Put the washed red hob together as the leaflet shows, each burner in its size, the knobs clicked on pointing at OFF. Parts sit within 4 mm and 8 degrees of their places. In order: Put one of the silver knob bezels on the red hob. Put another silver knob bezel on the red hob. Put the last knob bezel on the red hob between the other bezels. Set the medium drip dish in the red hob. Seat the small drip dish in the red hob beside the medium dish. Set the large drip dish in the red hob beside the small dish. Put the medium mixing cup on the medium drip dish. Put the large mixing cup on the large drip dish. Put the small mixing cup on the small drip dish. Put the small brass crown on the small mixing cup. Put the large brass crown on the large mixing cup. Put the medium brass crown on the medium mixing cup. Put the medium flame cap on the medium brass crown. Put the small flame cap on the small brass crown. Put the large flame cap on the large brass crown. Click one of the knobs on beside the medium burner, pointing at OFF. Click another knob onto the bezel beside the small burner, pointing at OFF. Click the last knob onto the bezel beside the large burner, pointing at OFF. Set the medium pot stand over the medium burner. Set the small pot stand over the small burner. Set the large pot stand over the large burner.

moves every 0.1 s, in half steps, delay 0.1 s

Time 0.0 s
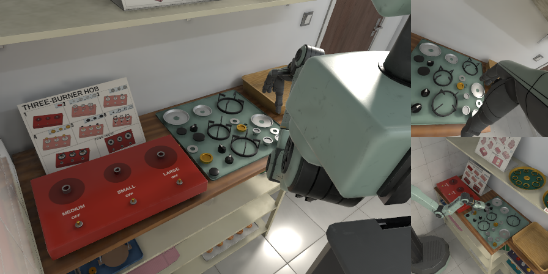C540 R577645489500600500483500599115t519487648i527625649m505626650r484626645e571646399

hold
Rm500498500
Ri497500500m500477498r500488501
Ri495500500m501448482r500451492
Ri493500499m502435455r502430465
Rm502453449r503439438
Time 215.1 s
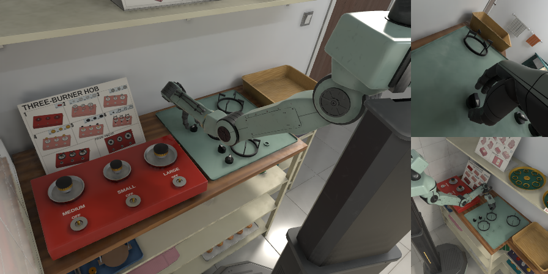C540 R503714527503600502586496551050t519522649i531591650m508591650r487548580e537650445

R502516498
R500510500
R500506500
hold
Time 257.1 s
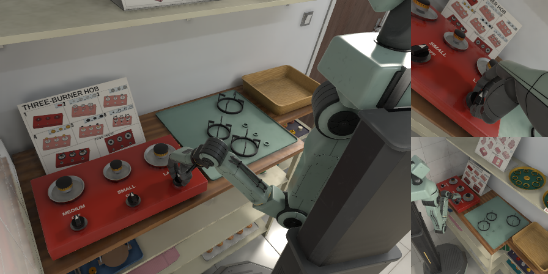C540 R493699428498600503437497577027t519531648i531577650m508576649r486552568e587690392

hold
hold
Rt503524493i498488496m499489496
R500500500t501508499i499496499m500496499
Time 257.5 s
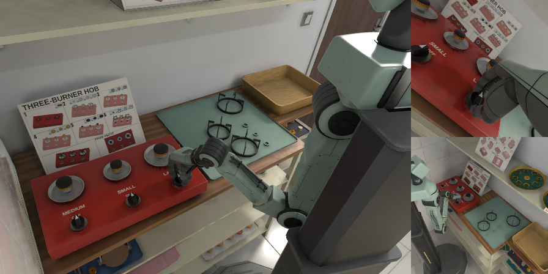C540 R493699428498600503437497577027t519531648i531577650m508576649r486552568e587690392

Rt500499500i500501500m500501500
hold
Ri500501500
Rt500500499i500501500m500501500
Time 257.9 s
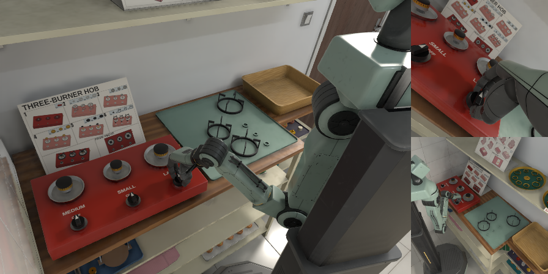C540 R493699428498600503437497577031t519528648i531579650m508578649r486552568e587690392

Rt500498500i500503500m500503500
Rt500494500i500508500m500509500r500498503
Rt501491501i500511500m500512500r501497507
Rt501494501r501497508
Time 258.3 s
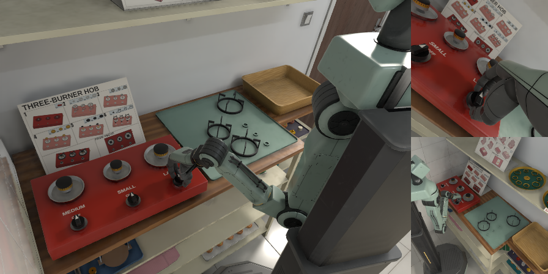C540 R493699428498600503437497577040t519525648i531585650m508584649r486551569e587690392

R500500500500496500500t501498501i500504500r501499507
R500500500500492500500t500501500r500499505
R500498500500486500500
R500494500500480500500r500500502
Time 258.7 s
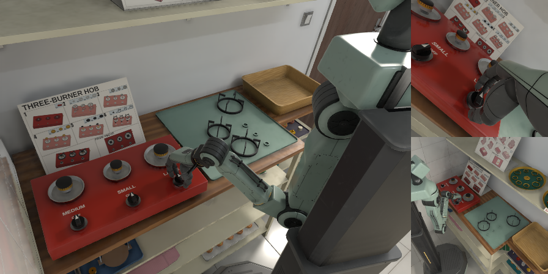C540 R493699428498600503433497574050t520521649i531591650m508591649r487548578e588690392

R500492500498474500500
R500490500500468500500
R500490500500466500500
R502490500500466498500
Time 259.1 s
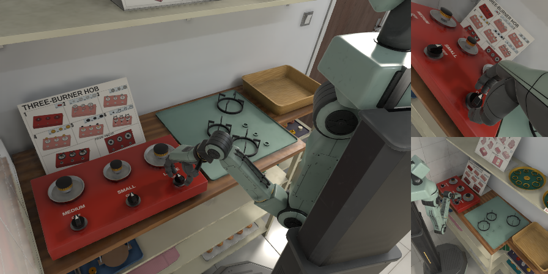C540 R493697428498600502419497558050t520522649i531591650m508591649r487549579e589690392

R500492500500466500500
R500494500498466500500
R500496500498466500500
R500500502500466500500
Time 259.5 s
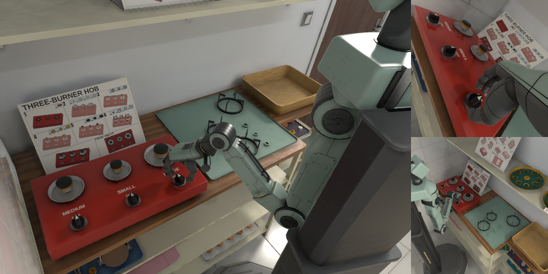C540 R493695428498600501406498534050t520522649i531591650m508591649r487549579e587690392

R500502502500466498500
R500500500500466498500
R500500500500466500500
R500500500498466500500
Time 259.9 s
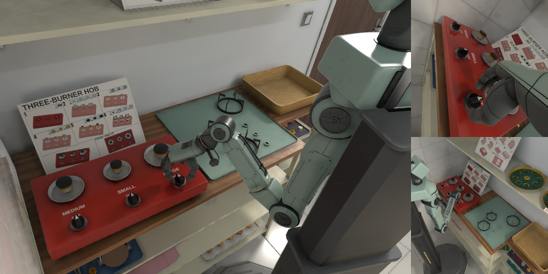C540 R493695428498600501400498508050t520522649i531591650m508591649r487549579e584690394

R500500500498466498500
R500500500500466498500
R500500500500466498500
R500500500500466500500
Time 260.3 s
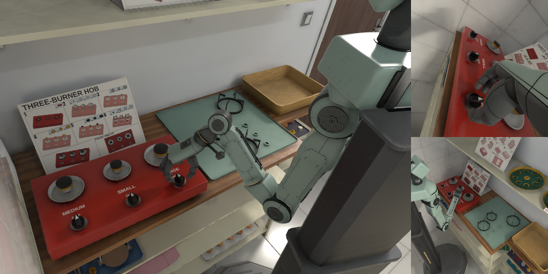C540 R493695428499600500402499481050t520522649i531591650m508591649r487549579e579689398

R500500500500466500500
R500500502500466498500
R500500500500470498500
R498500500500476498500
